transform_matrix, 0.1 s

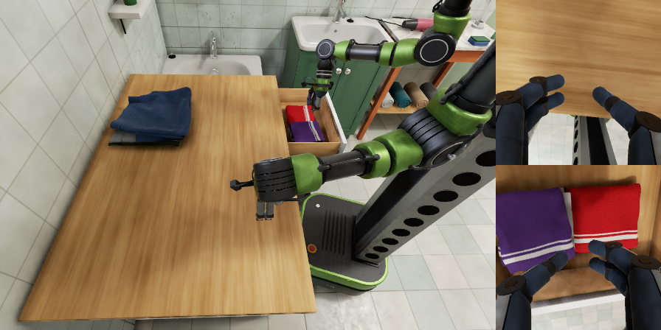R 339 -254 854, 10 -9 -99, 30 -95 11, 23, tips 0 -21 145, 12 20 147, -12 20 147. L 421 359 954, 0 0 -100, 34 -94 0, 32, tips 0 25 145, 12 -24 147, -12 -24 146. Base. Camera 380 705 1564, 15 -60 -78, -96 -28 3
right matrix: 0.949 0.300 0.100 0.339 0.309 -0.947 -0.088 -0.254 0.068 0.115 -0.991 0.854; gripper: 0.023; thumb: 0.000 -0.021 0.145; index: 0.012 0.020 0.147; middle: -0.012 0.020 0.147
left matrix: 0.941 0.339 -0.001 0.421 0.339 -0.941 0.003 0.359 0.000 -0.003 -1.000 0.954; gripper: 0.032; thumb: 0.000 0.025 0.145; index: 0.012 -0.024 0.147; middle: -0.012 -0.024 0.146
base: 0.000 0.000 0.000

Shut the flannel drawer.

right matrix: 0.947 0.285 0.144 0.328 0.304 -0.945 -0.125 -0.263 0.101 0.162 -0.982 0.871
left matrix: 0.941 0.339 -0.001 0.421 0.339 -0.941 0.002 0.359 0.000 -0.002 -1.000 0.954; thumb: 0.000 0.026 0.145; index: 0.012 -0.025 0.147; middle: -0.012 -0.023 0.147
